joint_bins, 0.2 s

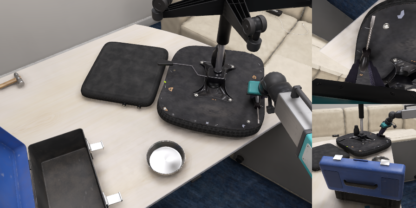R joints 26 79 152 -11 -48 21, 751 -389 95, 40 -36 -84, 67 74 1, 31. Torso joints 685. Camera 239 413 1070, 56 -33 -76, -54 -84 -3

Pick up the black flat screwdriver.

125 132 132 121 112 158 0 128
